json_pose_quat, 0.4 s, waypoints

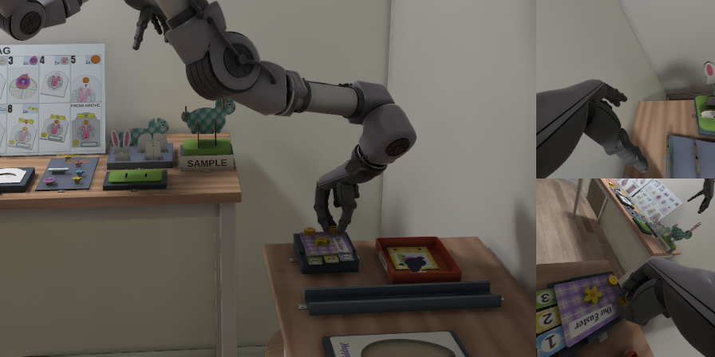R 421 -360 51, -1 0 -100, 0 100 0, 13, tips 15 34 124, 22 63 126, 5 62 125, -12 43 56, -28 40 51. L 593 425 282, 0 0 -100, -100 0 0, 96, tips 15 12 123, 26 -105 124, 5 -106 125, -16 -106 122, -40 -102 103. Base. Camera -656 -1325 609, 65 69 -31, 73 -68 0
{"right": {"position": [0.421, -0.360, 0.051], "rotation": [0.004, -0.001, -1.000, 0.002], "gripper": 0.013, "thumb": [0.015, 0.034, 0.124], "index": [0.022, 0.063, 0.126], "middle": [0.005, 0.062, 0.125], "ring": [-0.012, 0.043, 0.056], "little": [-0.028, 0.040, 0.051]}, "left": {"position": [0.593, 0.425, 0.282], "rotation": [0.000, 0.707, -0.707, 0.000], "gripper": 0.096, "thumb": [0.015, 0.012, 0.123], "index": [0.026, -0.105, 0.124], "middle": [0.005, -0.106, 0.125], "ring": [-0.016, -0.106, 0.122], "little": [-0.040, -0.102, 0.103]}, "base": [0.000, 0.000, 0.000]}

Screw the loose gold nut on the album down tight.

{"right": {"position": [0.419, -0.359, 0.050], "rotation": [0.002, -0.439, -0.898, 0.000], "gripper": 0.000, "thumb": [0.016, 0.046, 0.120], "index": [0.021, 0.056, 0.124], "middle": [0.005, 0.056, 0.122], "ring": [-0.012, 0.042, 0.057], "little": [-0.028, 0.041, 0.051]}, "left": {"position": [0.593, 0.424, 0.282]}}
